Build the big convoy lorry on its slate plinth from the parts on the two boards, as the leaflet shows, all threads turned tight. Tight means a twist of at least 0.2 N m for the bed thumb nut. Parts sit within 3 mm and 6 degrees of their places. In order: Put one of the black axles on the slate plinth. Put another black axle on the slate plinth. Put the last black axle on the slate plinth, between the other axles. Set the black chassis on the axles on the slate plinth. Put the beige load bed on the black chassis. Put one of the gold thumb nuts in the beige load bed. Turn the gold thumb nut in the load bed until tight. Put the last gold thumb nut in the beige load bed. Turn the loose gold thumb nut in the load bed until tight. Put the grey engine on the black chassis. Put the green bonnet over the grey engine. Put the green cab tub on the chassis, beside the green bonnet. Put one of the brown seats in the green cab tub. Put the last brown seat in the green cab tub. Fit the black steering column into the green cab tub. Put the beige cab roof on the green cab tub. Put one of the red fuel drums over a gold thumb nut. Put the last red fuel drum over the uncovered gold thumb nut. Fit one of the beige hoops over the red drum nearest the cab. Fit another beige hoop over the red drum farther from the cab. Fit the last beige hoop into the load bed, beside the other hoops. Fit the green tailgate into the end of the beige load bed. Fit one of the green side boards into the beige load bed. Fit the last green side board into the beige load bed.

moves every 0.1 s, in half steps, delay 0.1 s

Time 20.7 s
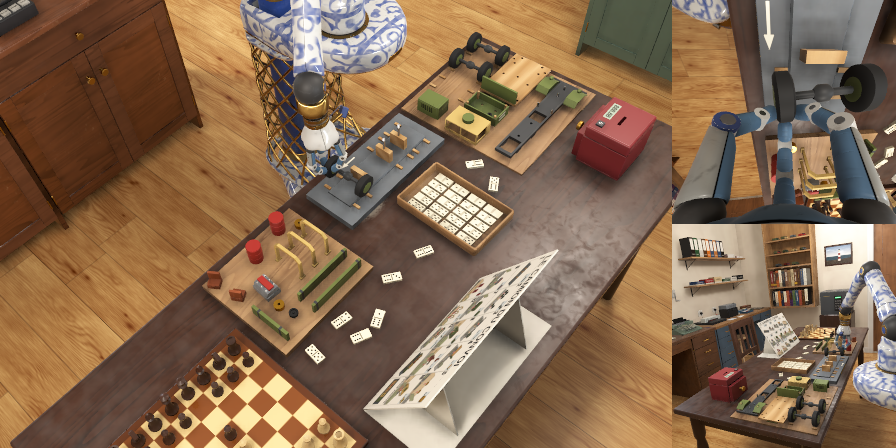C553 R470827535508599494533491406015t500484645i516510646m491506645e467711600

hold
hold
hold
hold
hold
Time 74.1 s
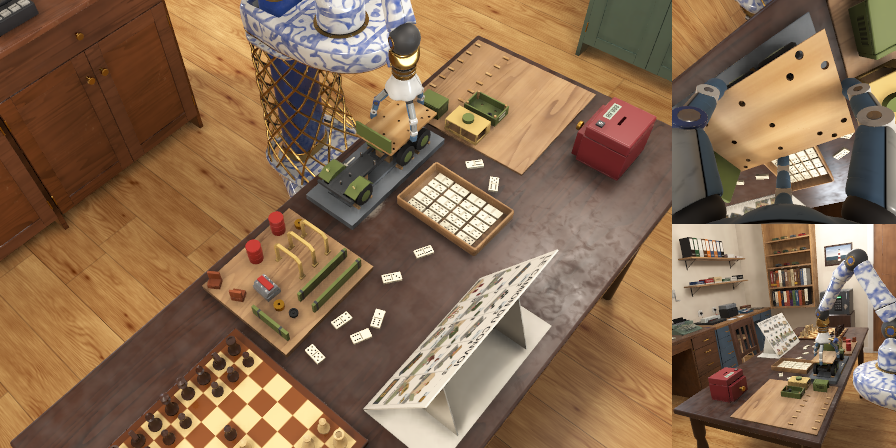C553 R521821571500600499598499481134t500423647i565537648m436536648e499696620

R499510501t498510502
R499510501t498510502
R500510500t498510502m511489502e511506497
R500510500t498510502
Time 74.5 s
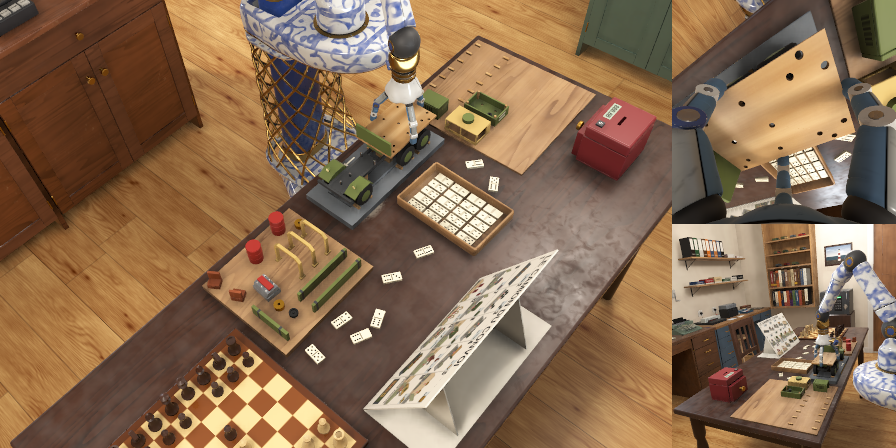C553 R521823571501600499598499481134t500423647i565536648m436536648e500697619

R500508500t498510502
R500508500t498510502
R500510500t498510502
R500512500t498510502
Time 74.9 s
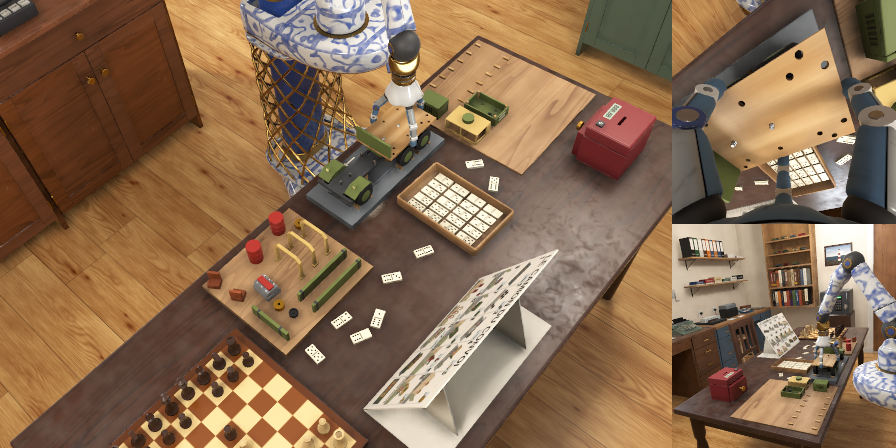C553 R521825571500600499598499481134t500423647i566536648m437535647e501698617

R499508501t498510503i496497502
Rt498510503
R500498500t498512503
Rt498512502
Rt498510502
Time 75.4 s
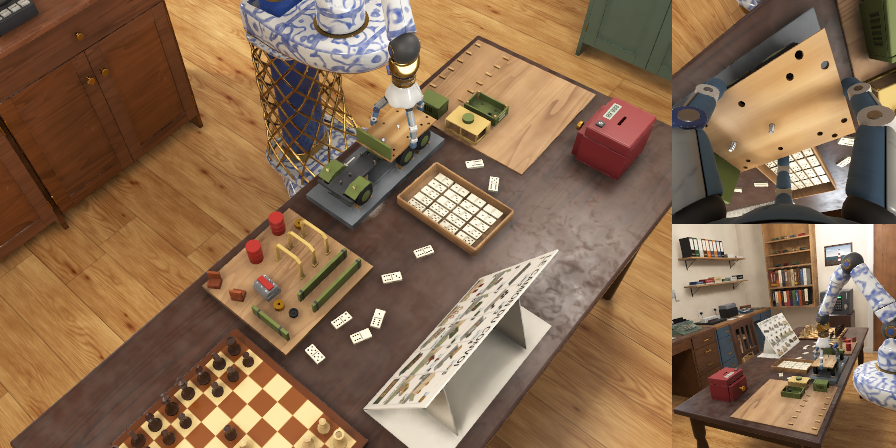C553 R521826571500600499598500481134t500423647i566536648m437536647e502699617

Rt498510502
Rt498510502
Rt498510502
R500500500t499505502i498499501m505495502
Rt500500501i500501500m500500501
Rt500499500i501500500m499500500
Rt500499500i501501500m499500500
Rt500498500i502501500m498501500
Rt500498500m498501500
Rt500497500m497501500
Ri501501500m496502500
Ri501502500m497502500
Ri501502499m498502500
Ri501502499
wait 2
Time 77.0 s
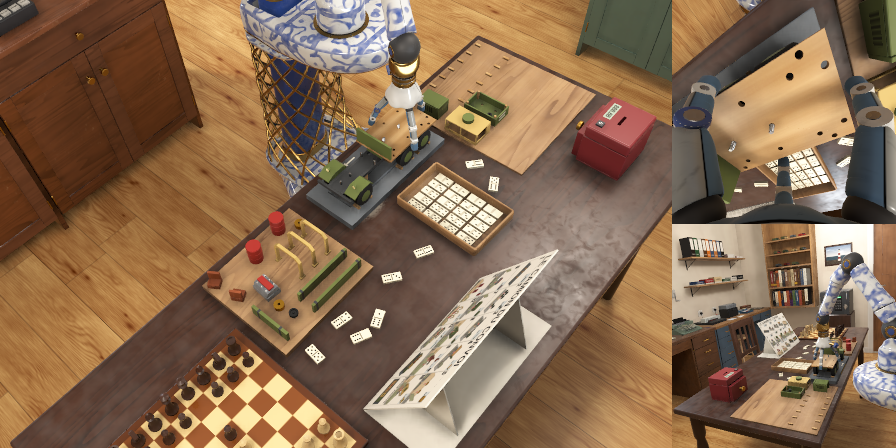C553 R521827571500600499598500481142t500417647i570540647m429541647e502699617

R500480500
R500458500
R500434500
R500422500501500501500
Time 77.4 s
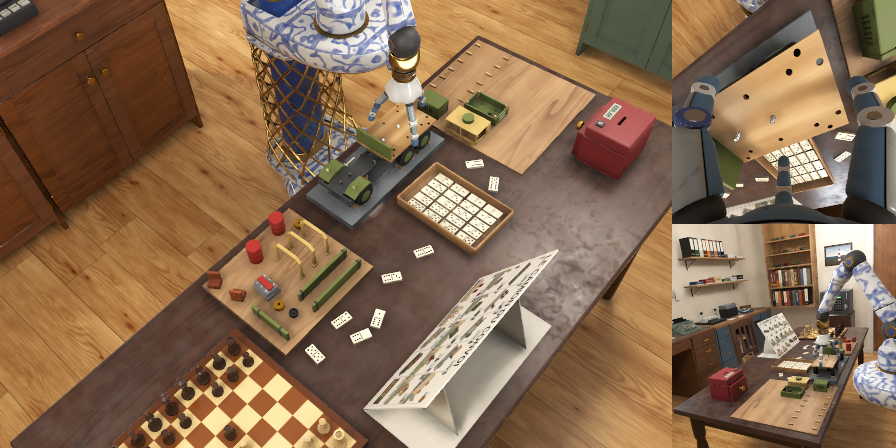C553 R521819571500600499598499481142t500417647i570541647m429541647e499695622

R500432500
R500452500
R500476500
hold
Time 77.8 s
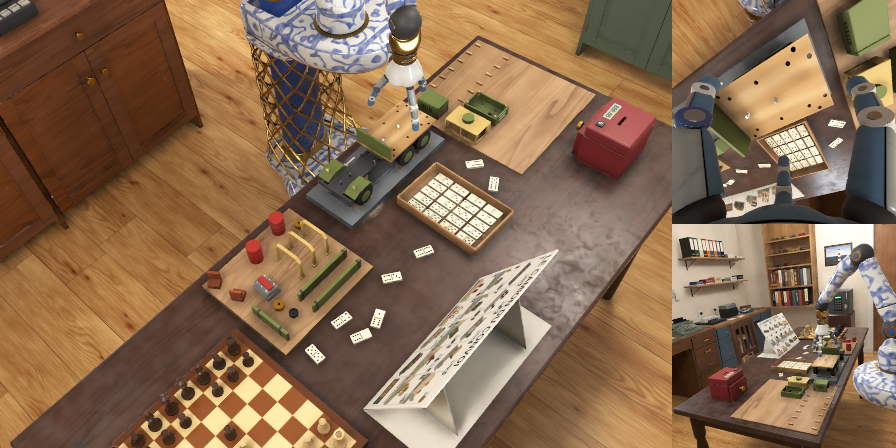C553 R521808572500600500598500481142t500417647i570541647m429541647e496692628

hold
R499500499
hold
B500496500
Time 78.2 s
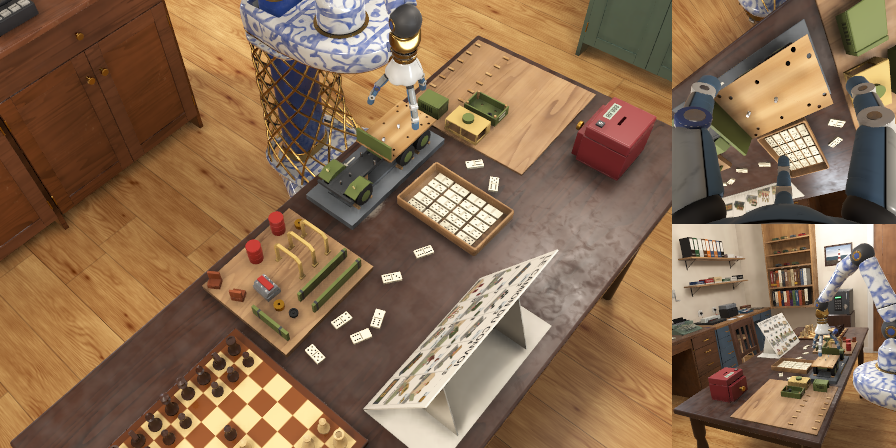C553 R521808572500600500598500481142t500417647i570541647m429541647e496692628

B500490500
B501482500
B501475500
B501468500
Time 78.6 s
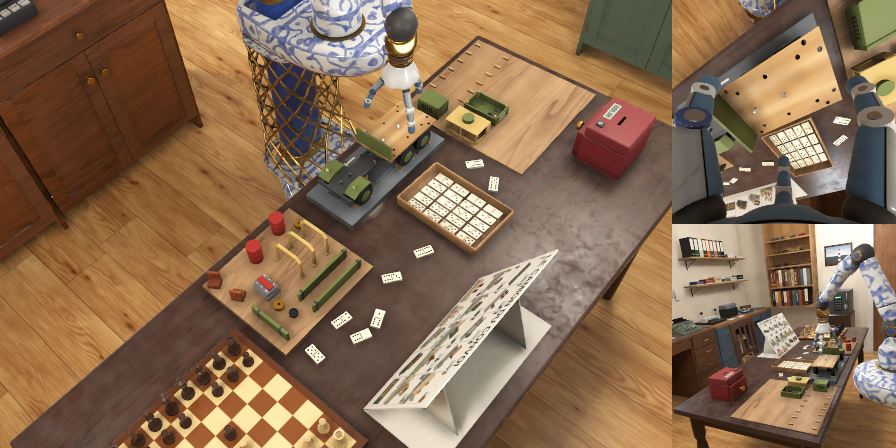C553 R517808566500600500598500481142t500417647i570541647m429541647e492692623

B502462500
B502456500
R501500499 B502450500
B502446500
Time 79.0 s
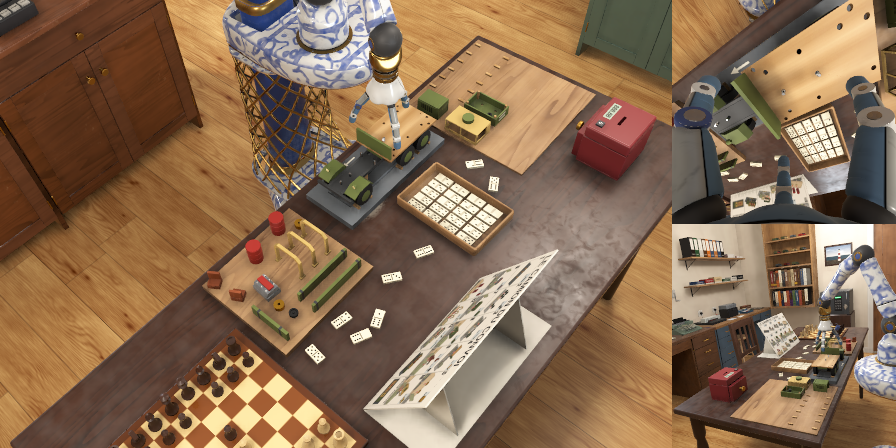C553 R506808552500600500598500481142t500417647i570541647m429541647e481692608

B502443500
B502441500
B503439501
B503438501
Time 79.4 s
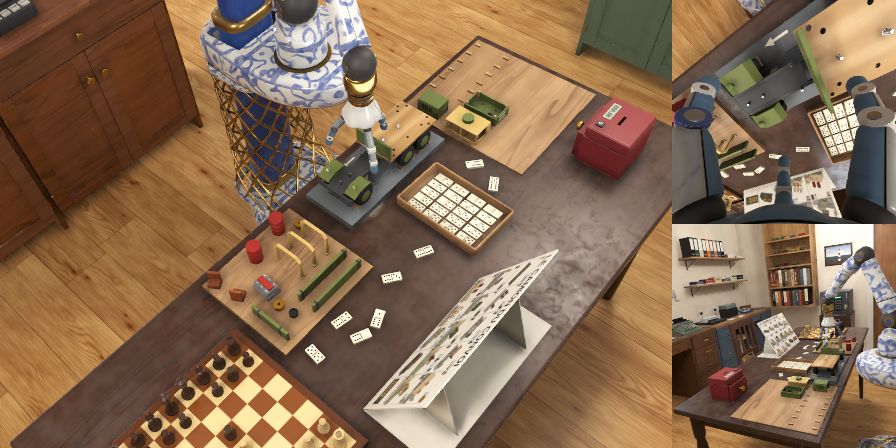C553 R492808535500600500598500481142t500417647i570541647m429541647e470692594

B502439500
B502441500
B502443500
B502446500
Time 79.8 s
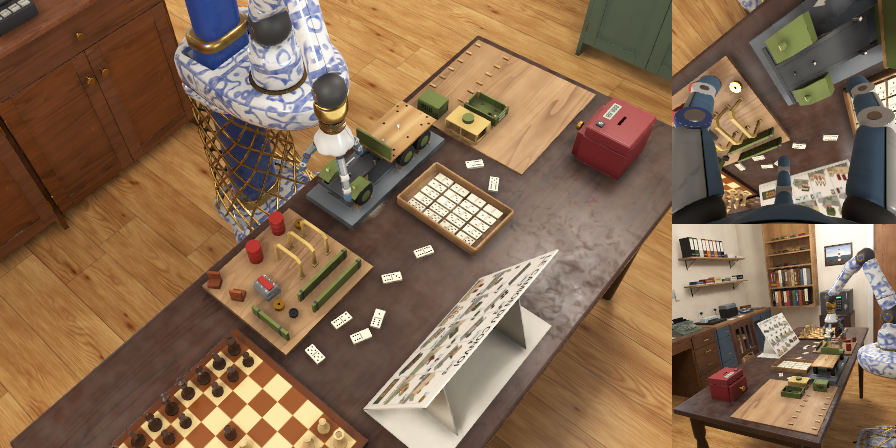C553 R475808512500600500598500481142t500417647i570541647m429541647e451692569

B502451500
B502456500
B502462500
B501468500
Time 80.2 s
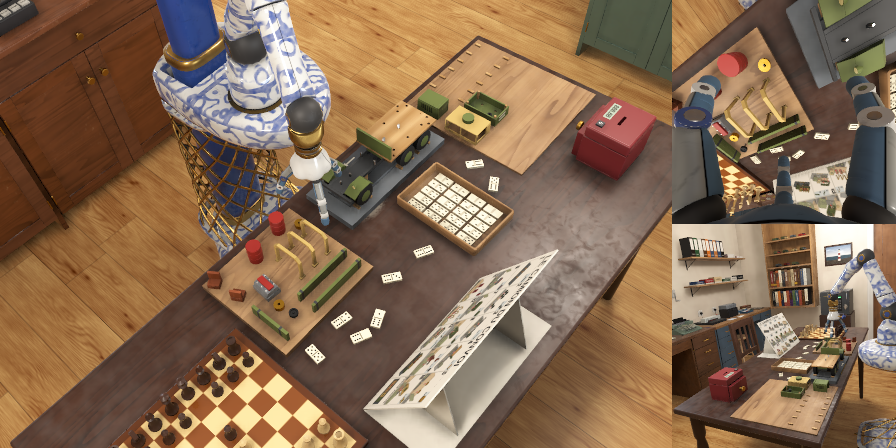C553 R464808497500600500598500481142t500417647i570541647m429541647e439692554

B501475500
B501482500
B501490500
hold
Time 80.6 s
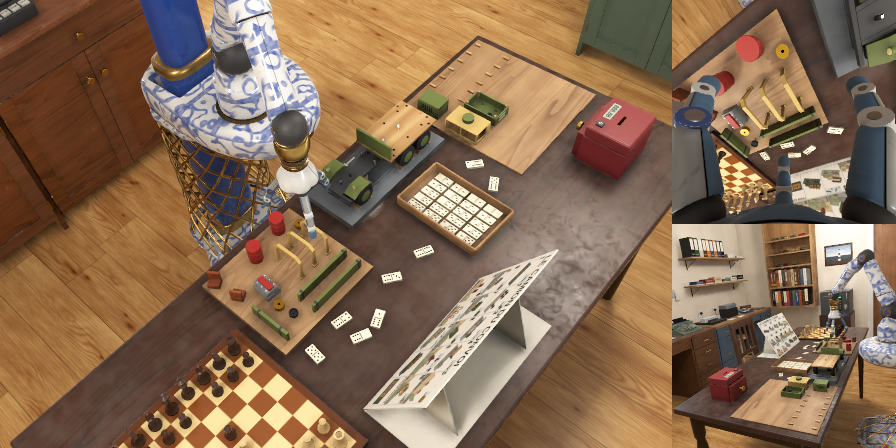C553 R459808491500600500598500481142t500417647i570541647m429541647e435692547

hold
hold
hold
R497506508500514500500t500503500i499499500m502499500
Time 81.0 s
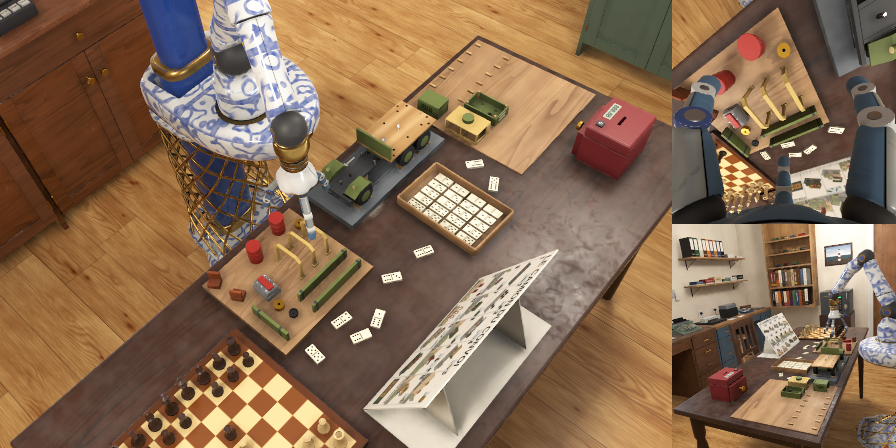C553 R459808491500600500598500481142t500417647i570541647m429541647e434692547

R494514517500528500500t500508500i494496500m507497500
R493518521500534500500t500512500i490494500m510495500
R491518523500536500500t500511499i491495499m509495499
R490518524500538500500t500509499i491495499m508495499
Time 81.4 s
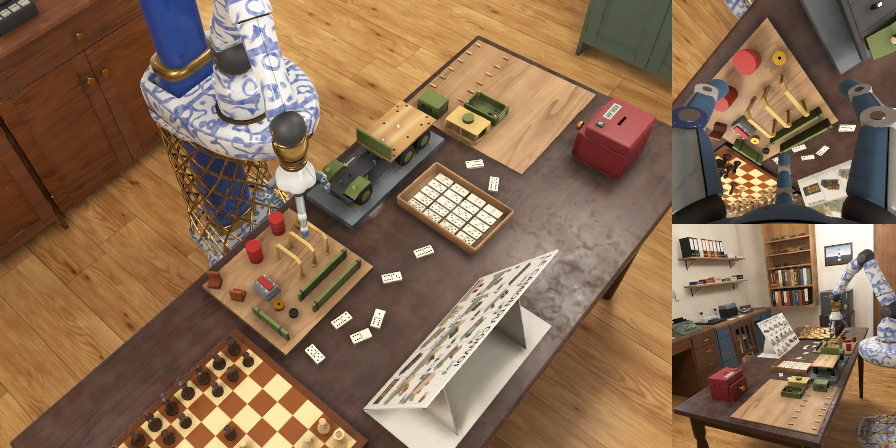C553 R457811495500600500591500460125t500429647i561535647m439535647e435691548

R491518523500538500500t500506500i491495500m508495500
R491520523500538500500t500505500i489494500m510494500
R491520523500540500500t500505500i489494500m510494500
R493520521500538500500t500507500i490494500m509495500
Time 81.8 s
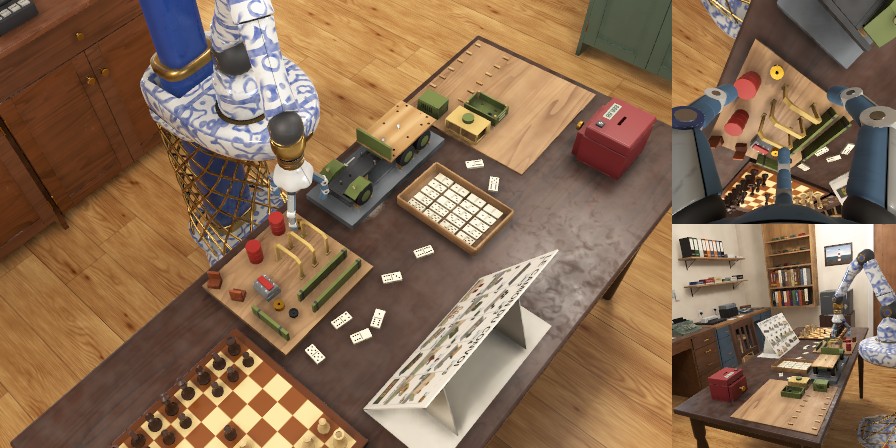C553 R456815500500600500576500435103t500437646i549528647m450529647e436691549

R493522518500538500500t500508500i490494500m510494500
R493528521500536500500t500508500i490494500m510494500
R490534521500532500500t500508500i490494500m510494500
R491538520500526500500t500509500i490494500m510494500
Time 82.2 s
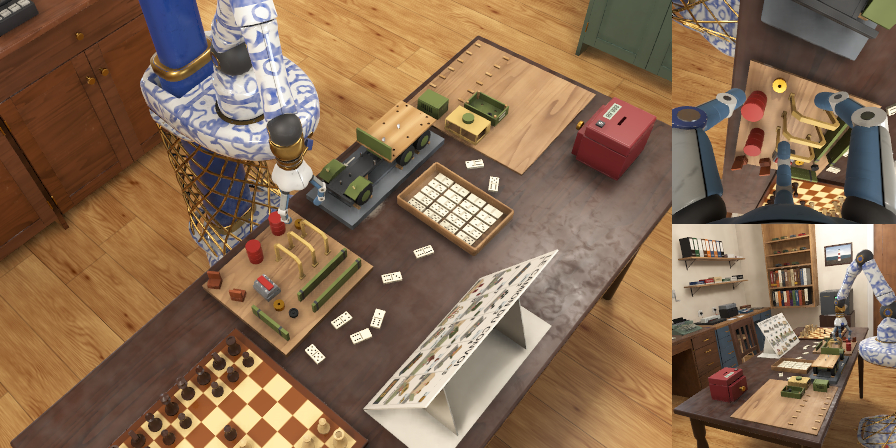C553 R454821504500600500557500418079t500447646i538522647m461522647e439692548

R494538517500522500500t500509500i489494500m511494500
R497524508t500511500i489494500m511494500
R499508504500504500500t500512500i490495500m511494500
R500500500t500512500i495497500m505497500
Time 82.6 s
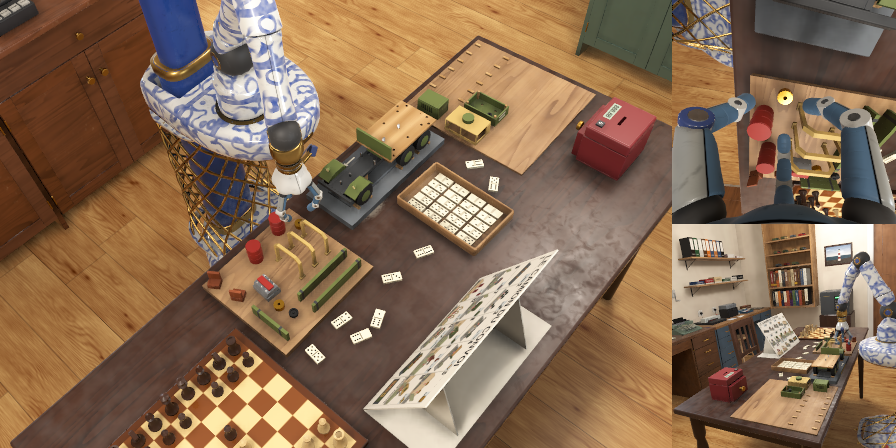C553 R453827506500600500548500412051t500459647i526515647m473516647e441694546

Rt500512500i496498500m505497500
Rt500509500i499499500m502499499
Rt500502499i494496498m507496498
Rt500501500i499500500m501499500
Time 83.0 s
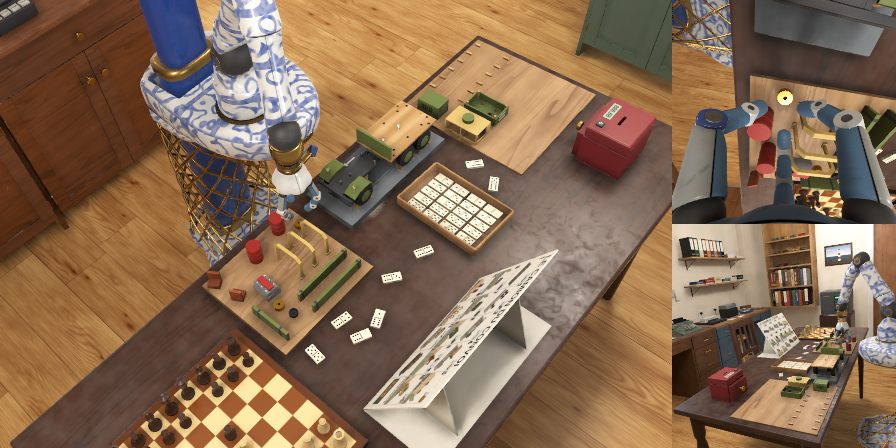C553 R453827506500600500548500412037t500471646i522513646m478513646e441694546

Rt500501500i499500500
Rt500505500i497498499m503498499
Rt500501500i501501500m499501500
R500502500i500499500m501500500
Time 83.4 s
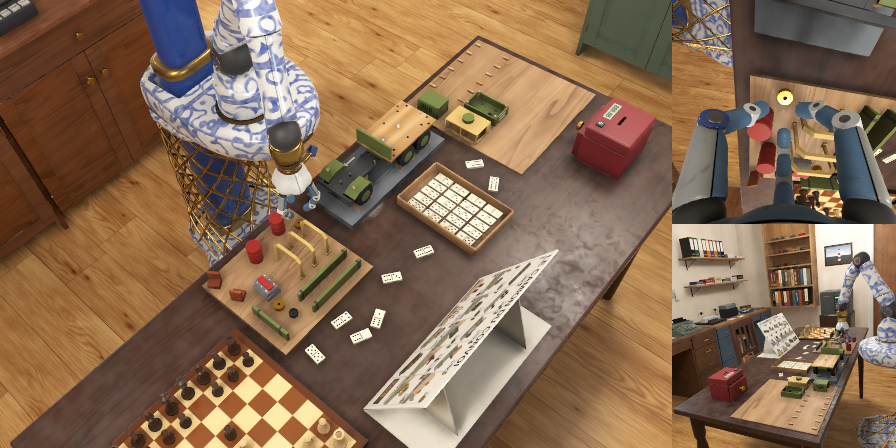C553 R453827506500600500548500412032t500473646i519511646m480511646e441694546

R500518500t500501501i503502501m497502501
R500538500t500502500
R501554499499500499500t500502500
R500558497499498499500i501500500
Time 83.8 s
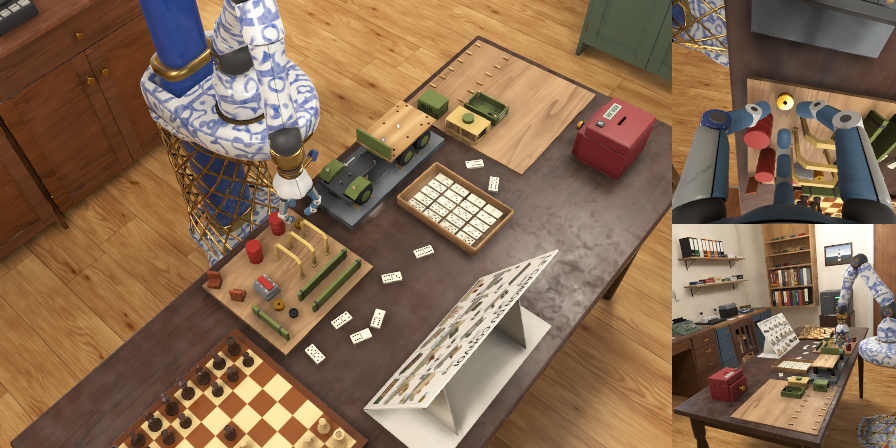C553 R453834506500600500548500412035t500474647i522513647m478513647e443698540

R500550500
R500536500
R500518500
R500506500
